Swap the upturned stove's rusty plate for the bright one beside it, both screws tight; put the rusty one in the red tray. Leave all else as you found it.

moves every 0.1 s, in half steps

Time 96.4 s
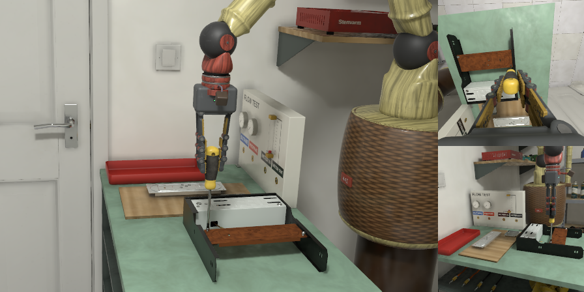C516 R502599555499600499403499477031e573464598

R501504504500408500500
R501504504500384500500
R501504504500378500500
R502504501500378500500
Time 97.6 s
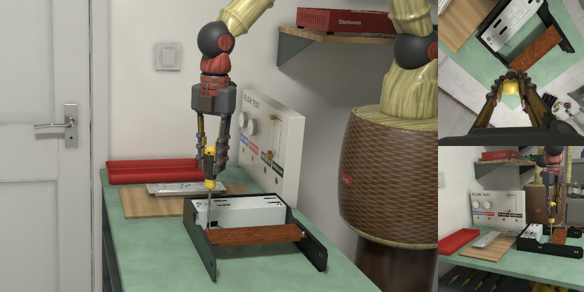C516 R502599554501600500595499469031e572465597

R503504505500378500500
R503504505500378502500
R505504505500378502500
R503504503500378502500
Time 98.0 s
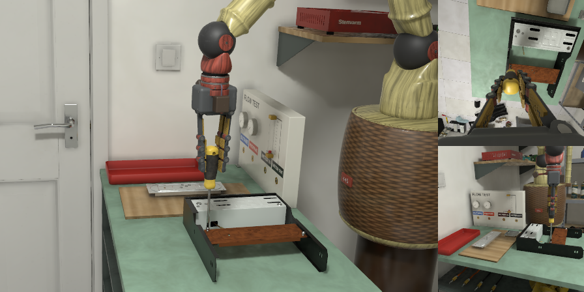C516 R502599554500600501585499553031e573464597

R503504503500378500500
R503504505500378500500
R503504505498378500500
R503504505498380500500
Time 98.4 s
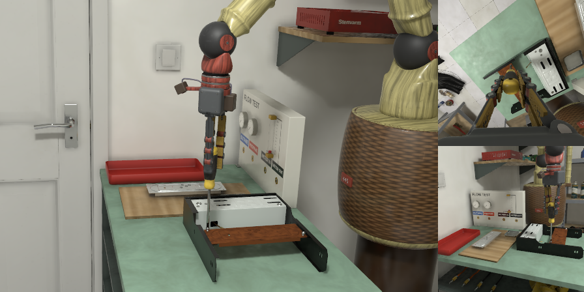C516 R502599554500600500513500599031e573464597

R503504503500388500500
R503504503500426500500
hold
hold
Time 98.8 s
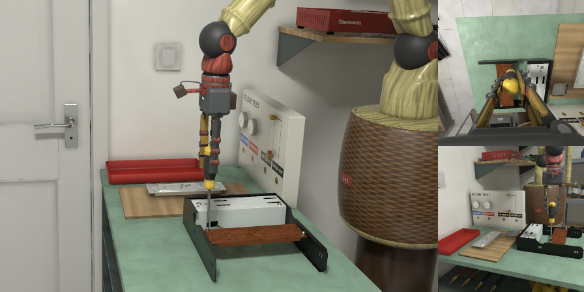C516 R502599554500600501471499596031e573464597

hold
R503486505
R503468505
R501448512500514500500
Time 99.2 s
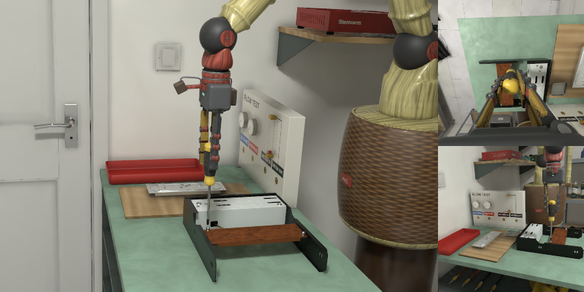C516 R502597554499600500471500596031e574462598

R499446523502532500500
R495462540503558497500
R490486552505582495500
R487500559505596495500
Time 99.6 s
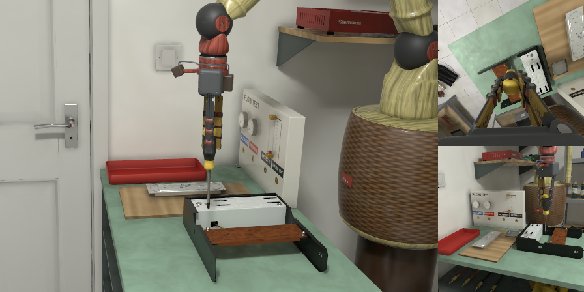C516 R500590563503600502520497598031e575459602

R485500559507598496500
R489498560509598496500
R492496561509598496500
R492496561512600497500
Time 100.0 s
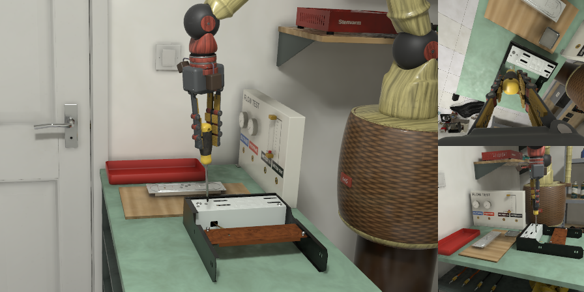C516 R498590575508600504579491560031e571460607

R489496560512600497500
R488498560514598499500
R488498560514598499500
R488498560516598498500
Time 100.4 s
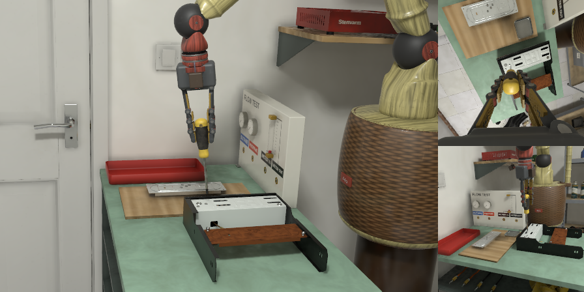C516 R495590587514599506599487491031e568461612

R489498560516598498500
R489498560518598498500
R489500560520600497510
R490502562520598497500
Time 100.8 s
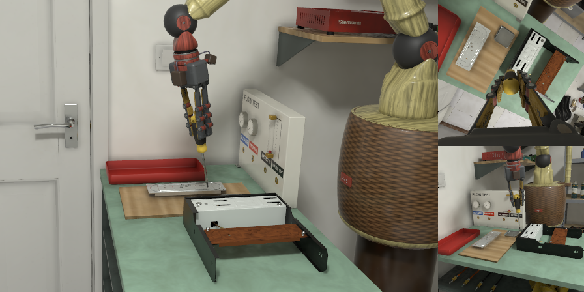C516 R492591600520598506567491427031e563464617

R490510564520590499500
R493528565516570500500
R495548565512548499500
R498564560506526499494
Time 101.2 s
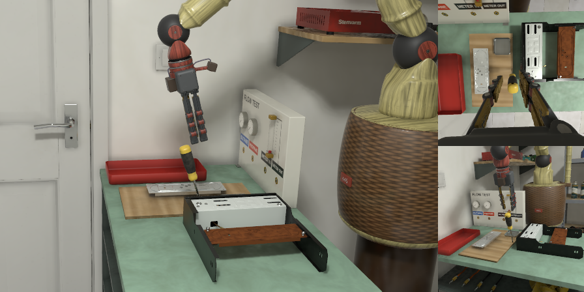C516 R490599613524597506527499404041e558468623

R500568553
R502560545
R502548534
R503534520
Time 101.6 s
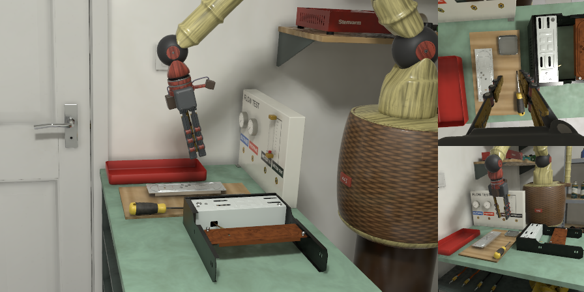C516 R489612622525597506526499403037e553475627

R499526506
R483520496501500504500
R465522490
R447526486499500504500
